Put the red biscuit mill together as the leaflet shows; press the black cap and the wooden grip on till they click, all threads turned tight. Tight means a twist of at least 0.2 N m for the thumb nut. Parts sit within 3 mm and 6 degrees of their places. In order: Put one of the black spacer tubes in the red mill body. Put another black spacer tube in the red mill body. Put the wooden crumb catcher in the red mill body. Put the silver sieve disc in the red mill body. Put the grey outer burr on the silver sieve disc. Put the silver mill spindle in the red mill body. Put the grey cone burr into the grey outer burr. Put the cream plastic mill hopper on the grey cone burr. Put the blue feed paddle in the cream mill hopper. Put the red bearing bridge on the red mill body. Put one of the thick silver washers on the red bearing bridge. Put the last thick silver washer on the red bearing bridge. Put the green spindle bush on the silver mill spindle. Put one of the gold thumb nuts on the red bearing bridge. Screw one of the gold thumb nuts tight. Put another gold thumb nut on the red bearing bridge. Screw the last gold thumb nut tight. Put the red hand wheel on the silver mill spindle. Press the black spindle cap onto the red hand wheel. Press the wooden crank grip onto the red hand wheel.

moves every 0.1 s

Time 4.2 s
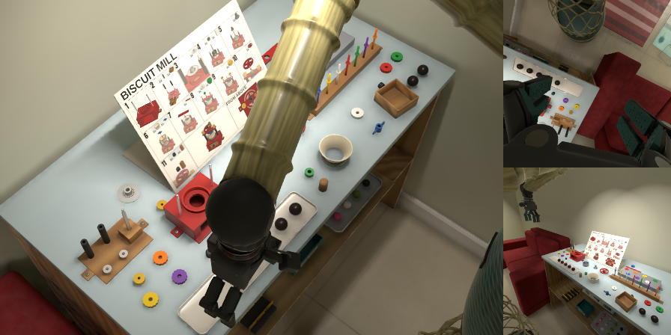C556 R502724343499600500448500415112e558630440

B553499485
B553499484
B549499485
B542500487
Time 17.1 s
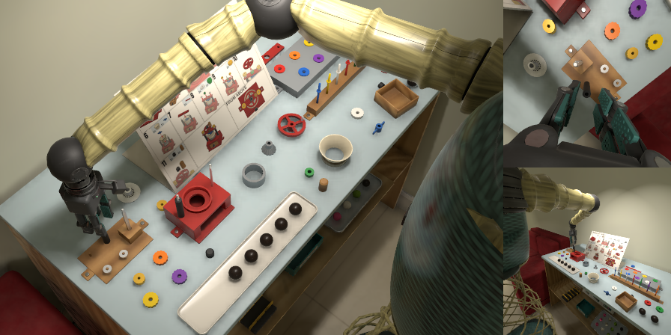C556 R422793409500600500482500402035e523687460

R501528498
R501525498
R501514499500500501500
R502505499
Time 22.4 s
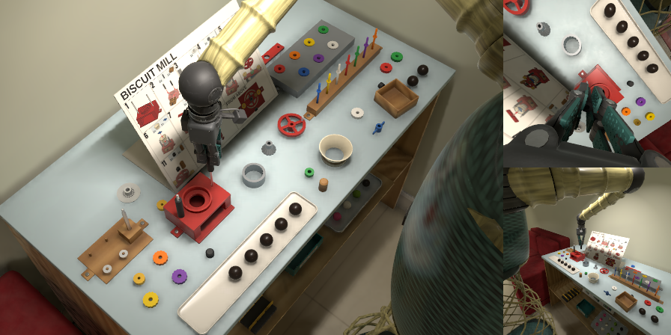C556 R484775440500600500482500402009e572662505

R501530499
R501530499
R501528499
R501522499
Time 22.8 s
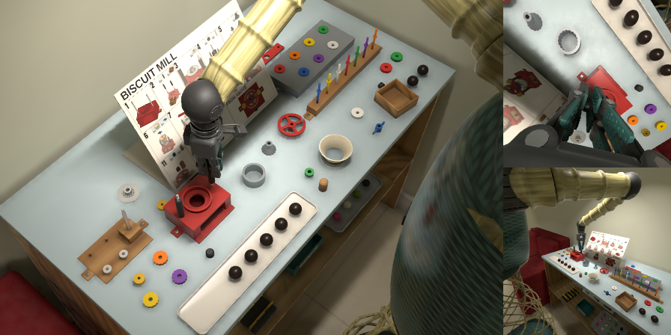C556 R484787440500600500482500402009e568668505

R501515499
R501507499
hold
R501502499
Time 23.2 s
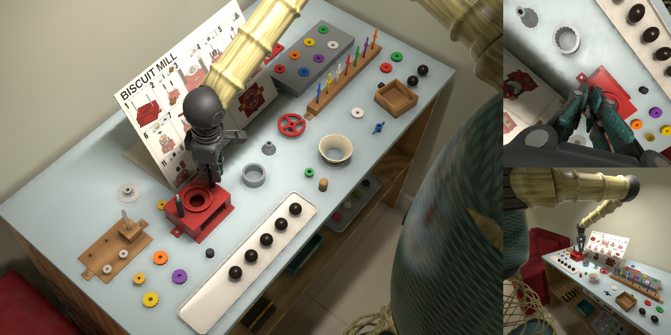C556 R484791440500600500482500402009e568670504

hold
hold
Re488496492
Re482479485
R500502498e478473480
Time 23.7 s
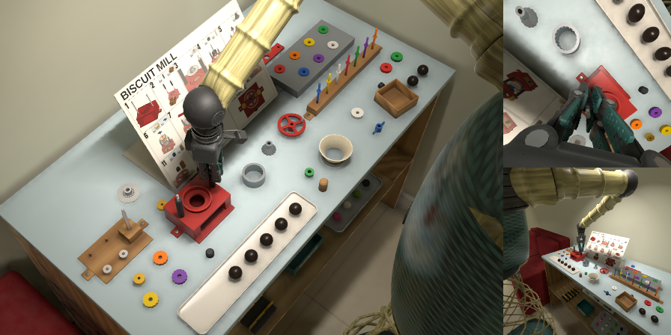C556 R484791440500600500482500402009e565664502

Re477474478
Re476475476
Re476476474
Re477478473
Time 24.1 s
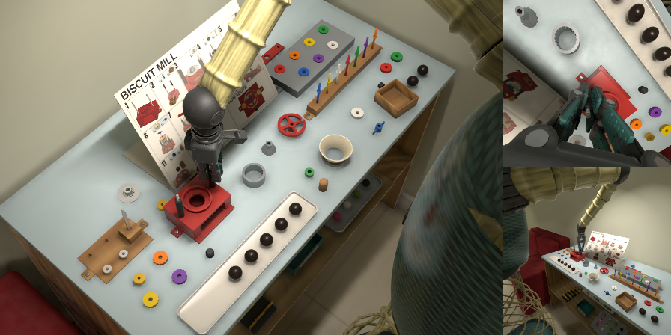C556 R484791440500600499482499402009e557649492

Re477480472
R500501499e477483471
Re477486471
Re479489472
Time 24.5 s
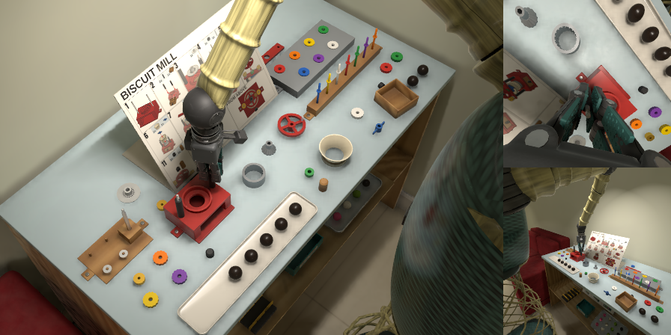C556 R484791440500600499482499402009e549636478

Re480492473
Re482495475
Re486502485
hold
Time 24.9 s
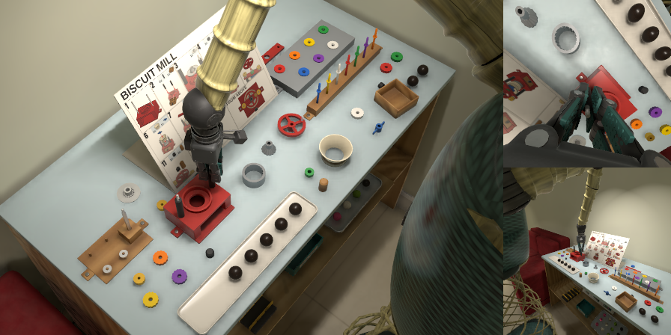C556 R484791440501600500482500402009e543628465

hold
R500501499
hold
R500501499501500501519
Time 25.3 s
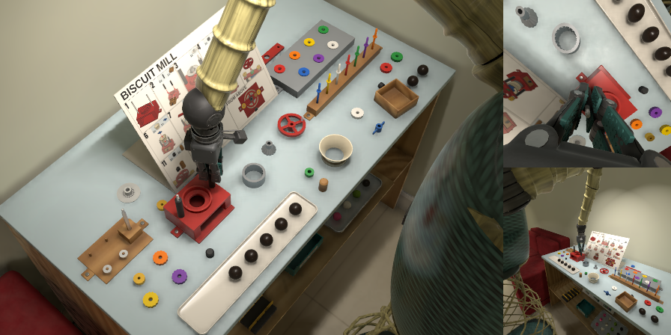C556 R484791440500600500482500402010e542628465

hold
R500501498500500500500
R500500498
hold
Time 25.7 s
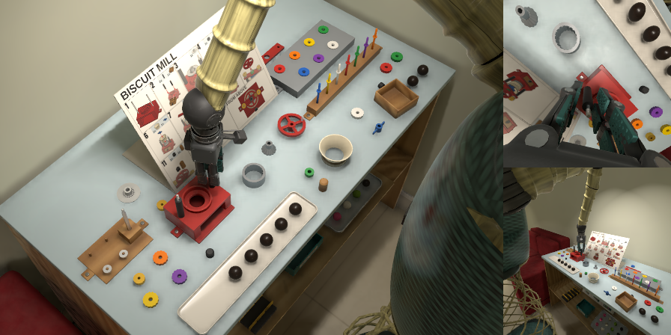C556 R484791440500600500482500402028e542628465

R500494498
R500484497
R501471498
R502461499500500500505e519489514
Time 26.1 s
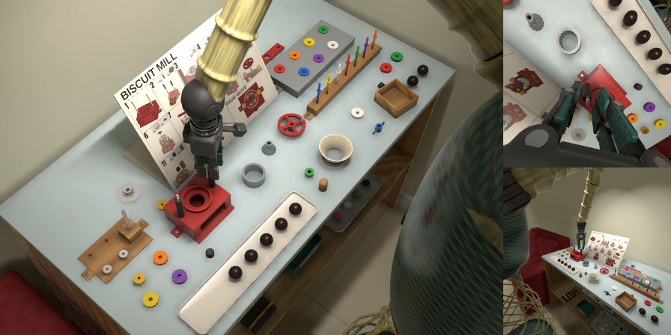C556 R484784440500600500482500402028e546623466

R508463503500501500500
R517474509500503500514
R526489517500505500500
R533501523500506499524e516504520
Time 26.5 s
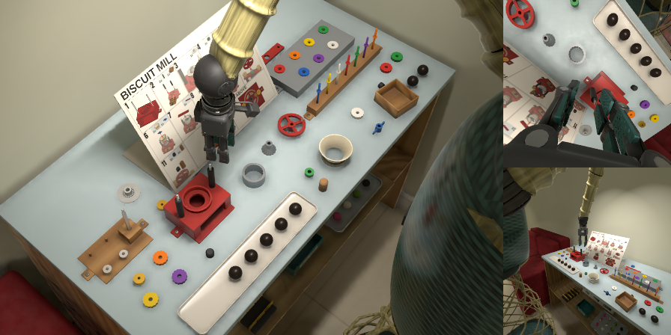C556 R492773446500600500477500403049e557613470

R539509526500507499500
R542511527501507500510
R543512528501508500500e514508521
R543512529501508500510e514509520
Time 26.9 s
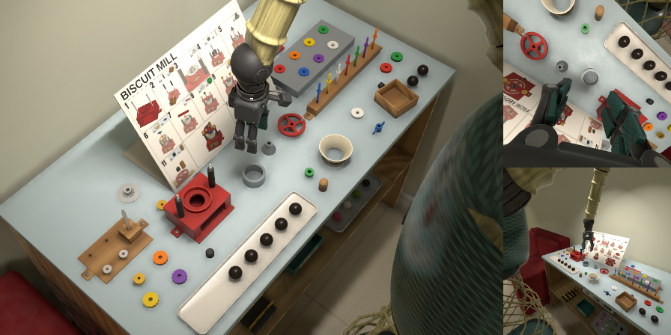C556 R508777457500600500467500405063e564610474

R543512529501508500500e515510522
R544512528500508499510e516511523
R544512528500507499500
R544512528501507499511
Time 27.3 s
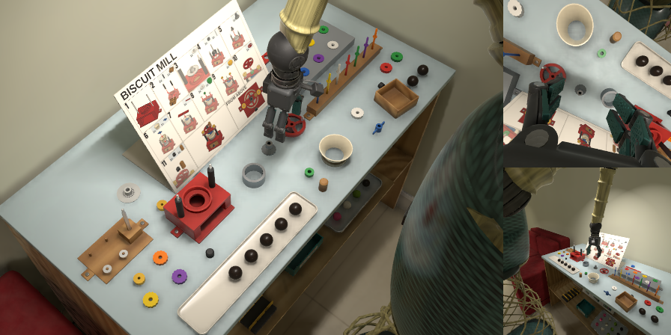C556 R529782472500600499455499410085e571609479

R543512529501508500500e515513522
R543512528501508500511
R543512527501507499500
R543513527501507499508e523517528
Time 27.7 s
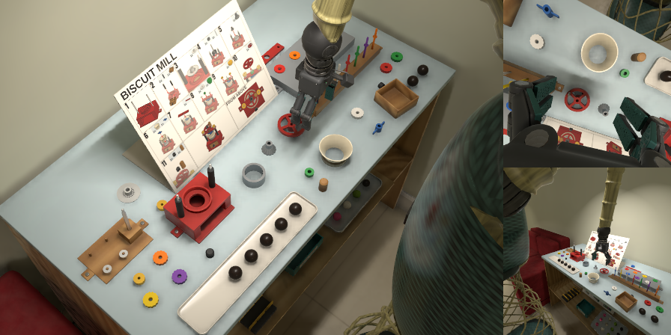C556 R546786484500600499447499415103e577610483

R543513528501508500500e523517527
R542513527501508500500e528518530
R540512526501507499500e535519534
R540513526501507499500
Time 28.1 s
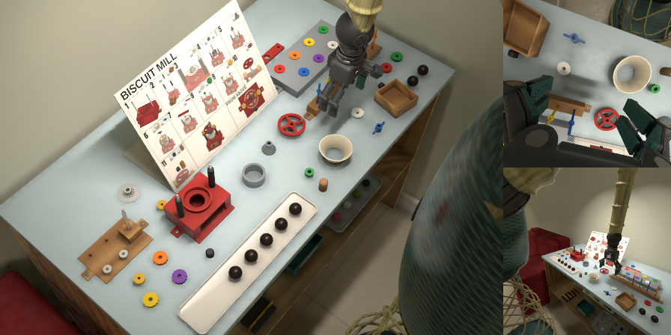C556 R567792500499600499436499423110e583613489

R539512525501508499500
R538512524501508499500e559522539
R536512524501508499500e567523540
R535512524501507498500
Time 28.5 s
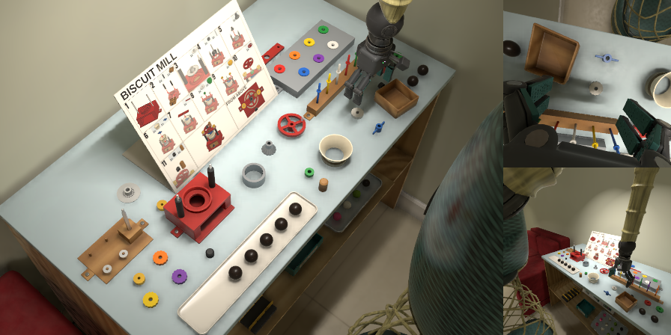C556 R586797513499600499427499432110e594617497

R536512523501507498500
R539513523501508500500
R534516521501506500500e576531532
R522519513501503500500
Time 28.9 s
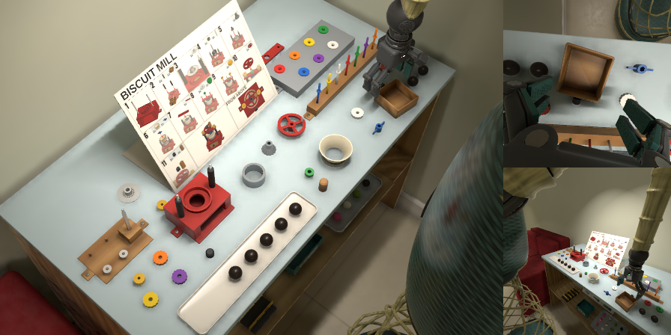C556 R599802522500600499421499438110e612623507

R508514505
R499505498
hold
R498499495
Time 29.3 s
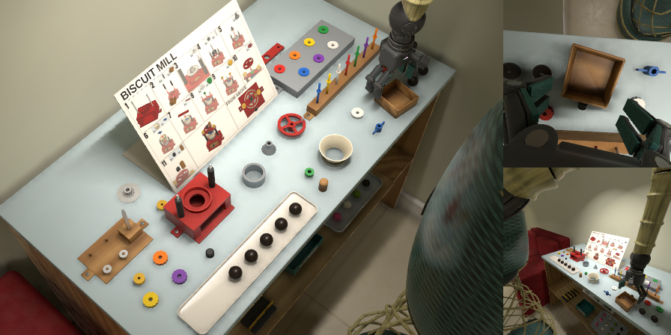C556 R601805524500600500421500439110e608626507

hold
hold
hold
hold
